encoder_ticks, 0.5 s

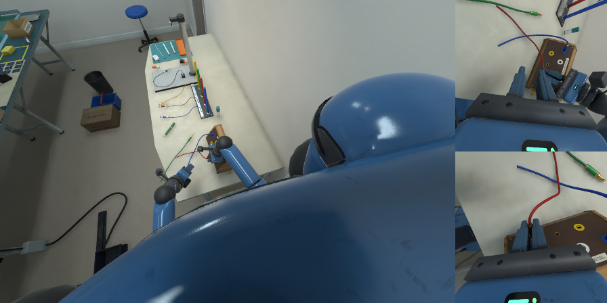R joints -7 -8 107 16 -82 113, 438 -111 887, 26 30 -92, 94 -30 17, 11. L joints -24 -20 119 17 -55 -143, 411 14 952, 54 -49 -68, 9 -77 63, 26. Torso joints 780. Camera 84 -29 1685, 39 -22 -90, -49 -87 0
1967,1952,3268,2224,1120,3332,11,1778,1820,3404,2238,1426,417,26,780

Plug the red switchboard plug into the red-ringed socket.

1992,1948,3252,2225,1128,3305,7,1777,1821,3403,2236,1424,420,26,780
